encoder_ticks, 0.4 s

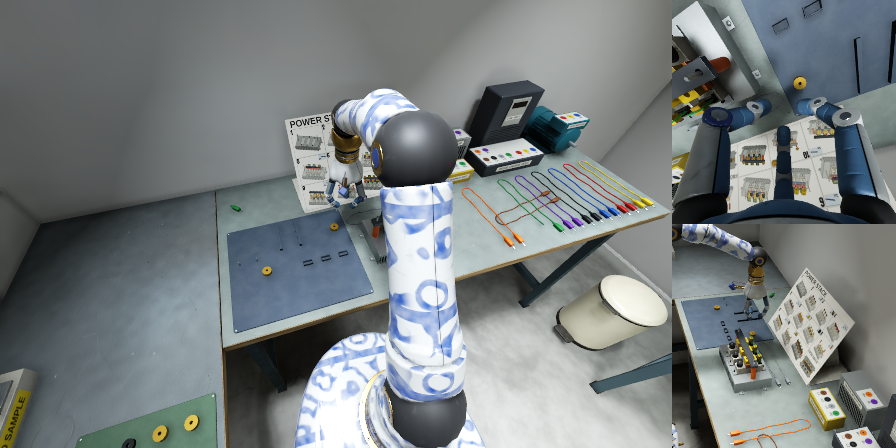R joints 3 31 3 86 -1 63 -42, 569 -6 132, 0 0 -100, 74 67 0, 34, tips 0 -25 147, 22 13 147, -21 12 146. Torso joints 523. Base. Camera 16 135 690, 64 -13 -76, -20 -98 0
2077,2402,2078,3027,2031,2764,1574,34,0,-25,147,22,13,147,-21,12,146,523,0,0,2048

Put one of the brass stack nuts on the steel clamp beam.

2056,2438,2095,3026,2016,2727,1549,35,0,-26,147,22,13,147,-22,12,147,523,0,0,2048
